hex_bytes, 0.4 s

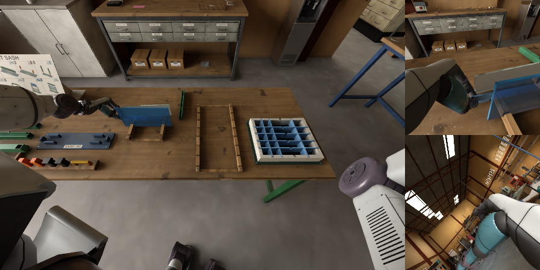R 645 -148 73, 89 -15 42, 37 -30 -88, 119, tips 21 -14 152, 30 130 154, 6 130 155. L -460 629 572, 48 88 0, 7 -3 -100, 0, tips 21 -47 153, 25 -69 155, 9 -54 90. Base. Head 24 55. Camera 1427, 0 82 57, 100 0 0

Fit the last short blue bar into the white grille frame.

8008008008008008000008008008008008008008008008007017EB777800800800FFF80080080080E8008038007FF7C3800800800800800
